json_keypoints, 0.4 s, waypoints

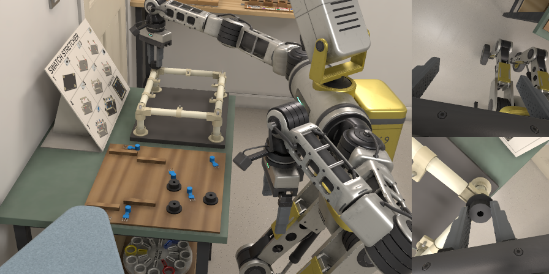R 450 -633 129, 0 0 -100, 71 -71 1, 29. L 239 296 223, 0 0 -100, 0 -100 0, 110. Base. Camera 508 1121 920, -12 -84 -53, -99 11 5
{"right": {"points": [449.5, -632.7, 248.8, 432.9, -616.1, 128.7, 467.1, -650.5, 129.0]}, "left": {"points": [239.0, 295.7, 343.1, 239.0, 230.6, 223.1, 238.9, 360.6, 223.0]}, "base": [0.0, 0.0, 0.000]}

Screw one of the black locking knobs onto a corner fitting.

{"right": {"points": [450.1, -632.3, 247.9, 452.0, -623.4, 127.8, 448.1, -643.0, 128.0]}, "left": {"points": [239.1, 295.6, 343.2, 239.1, 230.5, 223.3, 239.0, 360.5, 223.1]}}
